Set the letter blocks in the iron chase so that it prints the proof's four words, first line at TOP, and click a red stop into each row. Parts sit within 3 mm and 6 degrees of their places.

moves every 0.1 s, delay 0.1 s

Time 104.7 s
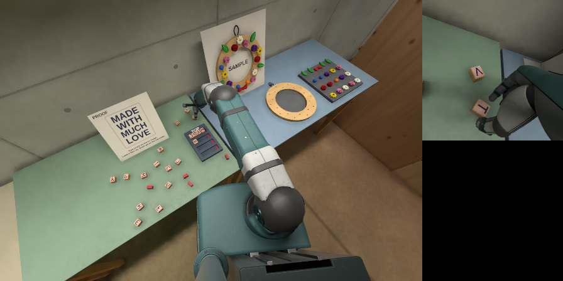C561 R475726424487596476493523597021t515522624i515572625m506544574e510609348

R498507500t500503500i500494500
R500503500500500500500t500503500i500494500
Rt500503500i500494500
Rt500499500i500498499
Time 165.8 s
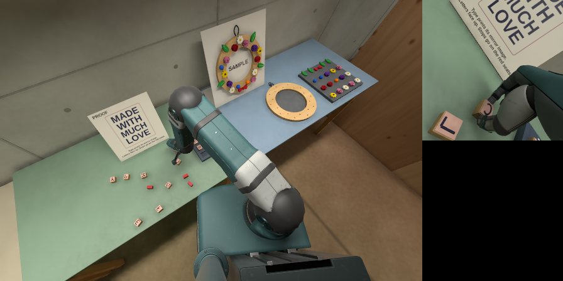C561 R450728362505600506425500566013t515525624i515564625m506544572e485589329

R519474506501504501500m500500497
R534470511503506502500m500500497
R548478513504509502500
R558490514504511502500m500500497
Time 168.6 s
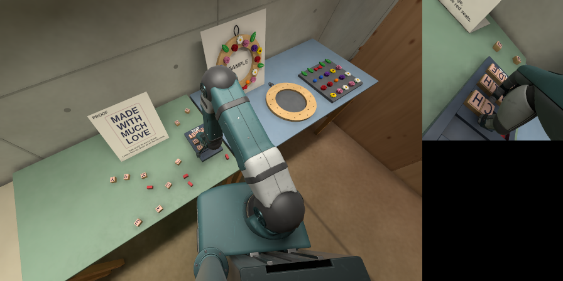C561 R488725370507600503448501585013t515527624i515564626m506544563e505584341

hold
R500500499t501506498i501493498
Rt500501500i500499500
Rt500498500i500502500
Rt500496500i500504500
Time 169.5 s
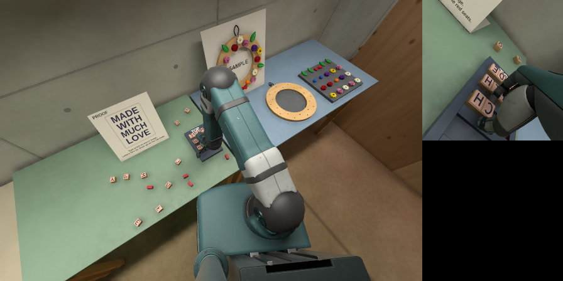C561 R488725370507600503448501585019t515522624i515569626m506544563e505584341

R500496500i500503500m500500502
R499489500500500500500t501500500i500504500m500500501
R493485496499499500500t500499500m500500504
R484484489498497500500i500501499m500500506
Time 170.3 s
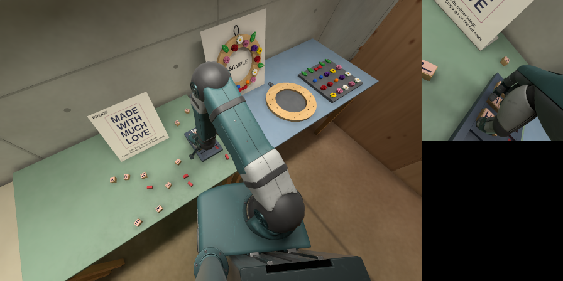C561 R477718361506600498441505580021t515522624i515573626m506543573e498576334

R457500453493490499500m500500501
R459500450494490499500
R463500448494491499500
R466500446494491498500
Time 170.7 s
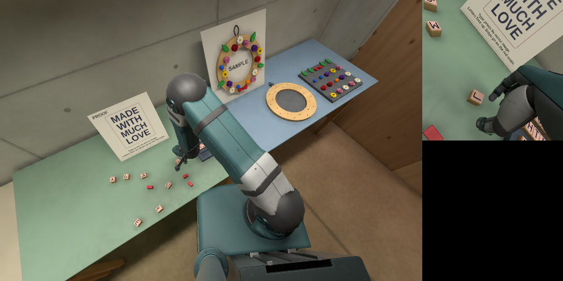C561 R459718342509599490430513570021t515522624i515573626m506543574e485575322

R471501448494491498500
R476503453495492498500
R483507464497494499500
R490511479498497500500
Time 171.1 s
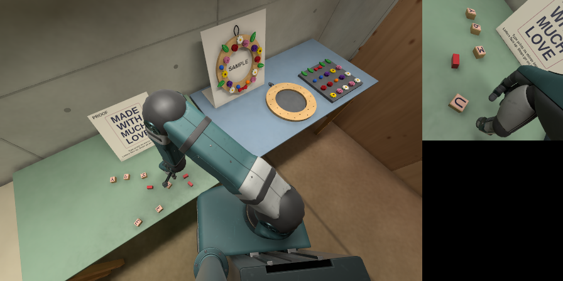C561 R447719321514598483422521559021t515522624i515573626m506543574e476574309

R496509490499499500500
R498504496
hold
hold
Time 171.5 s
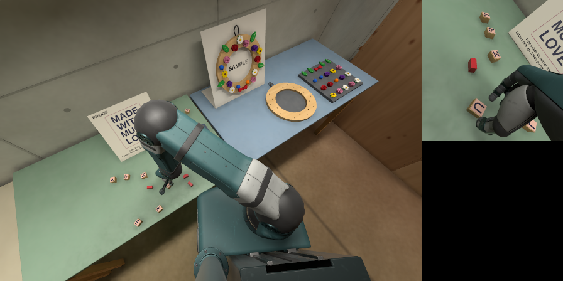C561 R445722315515597482420522556021t515522624i515573626m506543574e472577306

R500501500
R499509498
R498516496500499500500t500504500i500494500
R498516496
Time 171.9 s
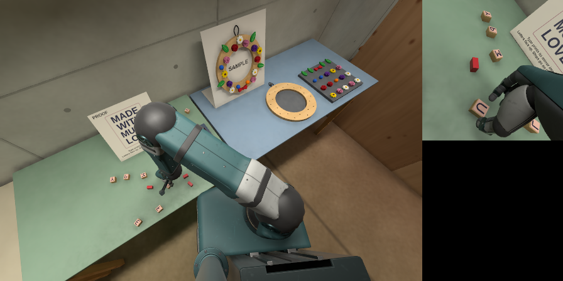C561 R444725314515597482420522556021t515522624i515573626m506543574e471579306

R499512497t500504500i500494500
R499507499500500500500t500504500i500494500
Ri500494500
R500501500t500504500i500494500
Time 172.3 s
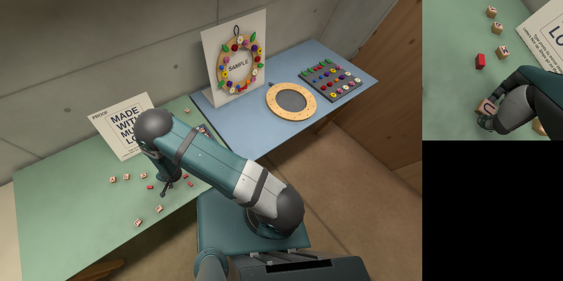C561 R444729313515597482420523555012t515527624i515565626m506543574e469584306

Rt500502500i500496499
Rt501508498i501492497m500500498
Rt501513496i502488495m500500497
R500498500m500500497
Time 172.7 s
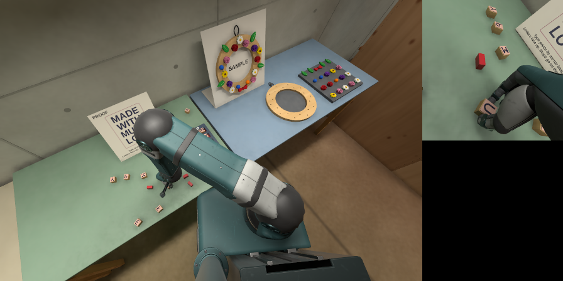C561 R444730313515597482420522555011t515527625i515563626m506543574e469585306

R500492500500499500500t501514496i502487496m500500497
R500484502501498499500t501513497m500500497
R499478510502492495500m500500497
R498476519504485491500
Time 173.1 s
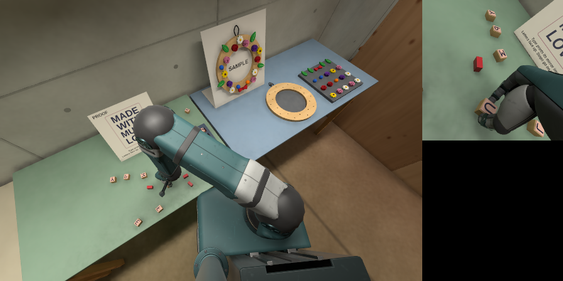C561 R444725314517597483418523553010t515528624i515563625m507543569e470581305

R498484530505476487500m500500497
R500495538505469484500
R502500543503466483500
R505500544501465484500m500500497
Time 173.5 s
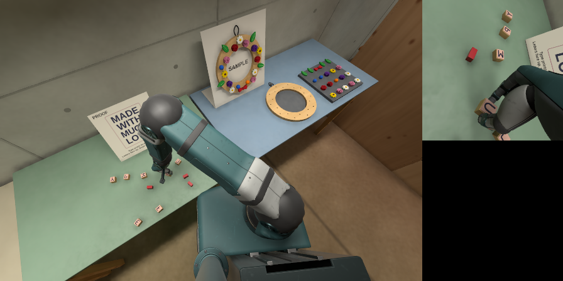C561 R444720329539592502410538521010t515528624i515563625m507544566e475576309

R508500544500464485500
R511501544498464487500
R513501545495464488500m500501499
R515501545494465489500
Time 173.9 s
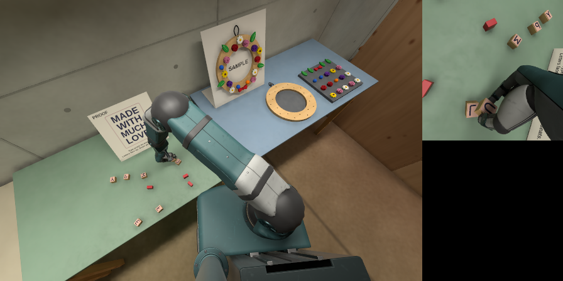C561 R448719349551582526422557474010t515528624i515563625m507544564e477583317

R516508540493469492500
R515515531493475494500
R509518519495485497500
R504517508498493499500
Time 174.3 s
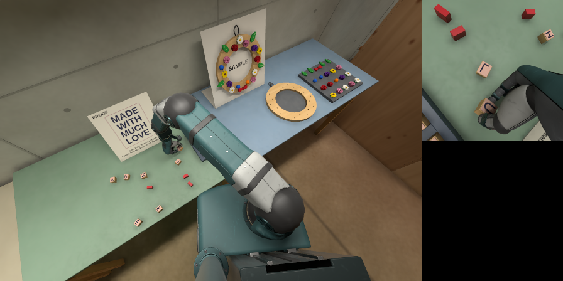C561 R454723364548580538445560442010t515528624i515563625m507544563e481594326

R501512502
R500507500
hold
hold
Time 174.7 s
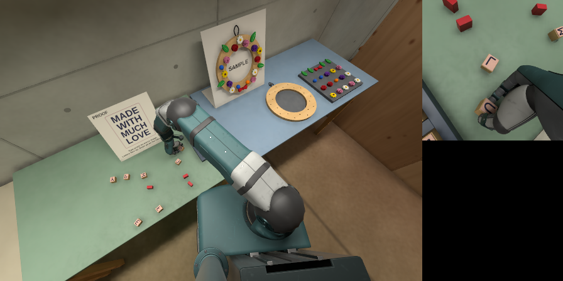C561 R455729366546580539450560438010t515528624i515563625m507544563e481600328

R500500500
R500500500
Rt500510498i502490498
R500499501t500503499i501497499
R501498501t500499500i500501500
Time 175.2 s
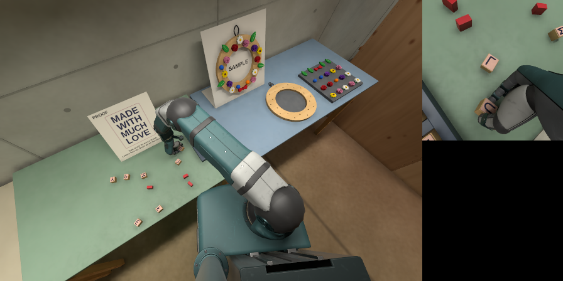C561 R455729366546580539449560438010t515529624i516563626m507544563e481600328

R502498502t500496500i499503500
R502498502500501500500t500495500i499505500
Rt500493500i500508500m500500502
Rt500496500i500506500m500499507
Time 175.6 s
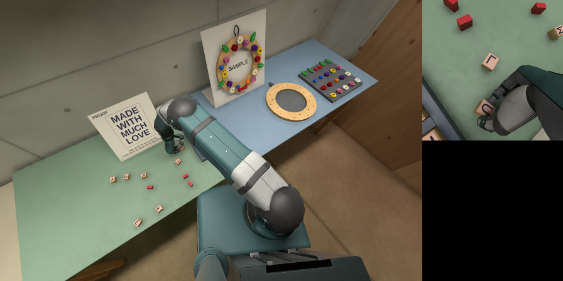C561 R455728367546580539449560438015t515525624i515566626m507545563e481599328

Rm500499509
hold
R500499500t500498500i500502500m499500504
R500492500500501500500m499500502
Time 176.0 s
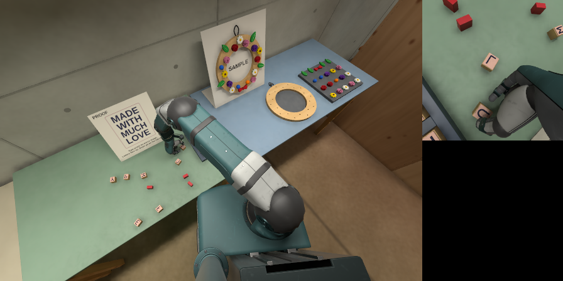C561 R455728367546580539449560438022t515521624i515572626m507543572e481599328

R500485500501503501500
R501481501504510503500m500500501
R501481502507518506500
R502488502509525509500
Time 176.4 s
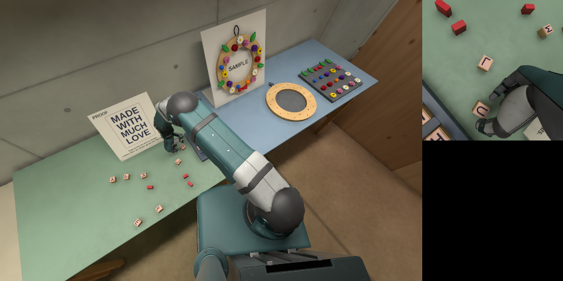C561 R456721367548580537441560447024t515519624i515574626m506543574e482593328

R503496503510530512500
R503499503510532514500
R503499503509532515500
R503499503507531516500
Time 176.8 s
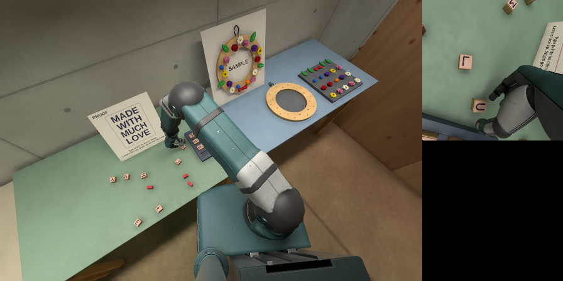C561 R457719368547584527415551488024t515519624i515574626m506543574e486585328

R503499503506531517500
R504500503505531519500
R505501503505530520500
R505505502504528521500
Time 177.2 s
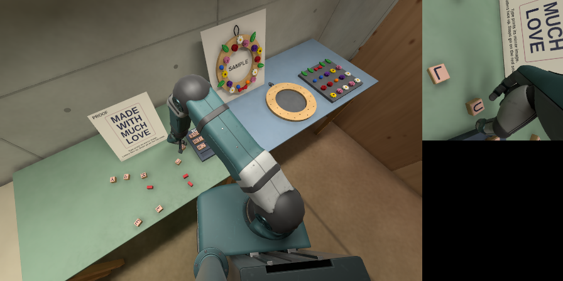C561 R458720369533593515410526535024t515519624i515574626m506543574e489581329

R505509502503525520500
R504509502502519516500
R503507501501512510500
R502504500501505505500
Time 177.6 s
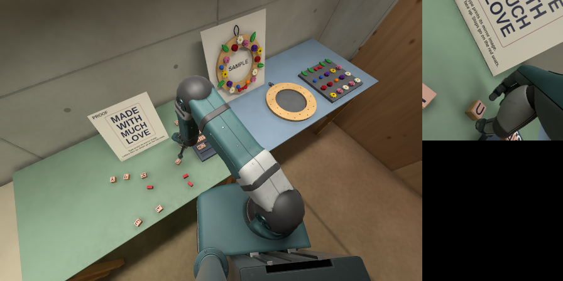C561 R459723369512599511423502563024t515519624i515574626m506543574e490584331

hold
R500500500500500500500
hold
R500501500
R499505500500499500500
